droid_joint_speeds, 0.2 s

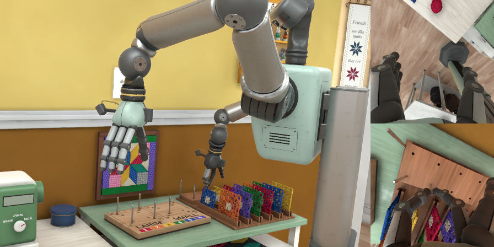R joints 85 74 -113 100 -56 -16 -151, 475 -485 94, 17 -11 -98, -9 -99 10, 3, tips 0 -12 145, 23 103 129, 0 8 148, -23 102 129. L joints 11 124 -7 130 -71 29 -141, 341 444 383, 0 0 -100, 0 -100 0, 126, tips 0 76 145, 23 -74 147, 0 -74 147, -23 -74 147. Torso joints 828. Base. Camera -208 1371 635, 40 -91 -14, -91 -41 8

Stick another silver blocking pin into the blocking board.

[0.00, 0.00, 0.00, 0.01, -0.01, 0.00, 0.00, 1.00, 0.000, 0.033, -0.013, 0.000, -0.030, 0.019, 0.000, -0.052, -0.022, 0.000, -0.032, 0.022, 0.00, 0.00, 0.00, 0.00, 0.00, 0.00, 0.00, 0.00, 0.000, 0.000, 0.000, 0.000, 0.000, 0.000, 0.000, 0.000, 0.000, 0.000, 0.000, 0.000, 0.000, 0.000, 0.000, 0.00]
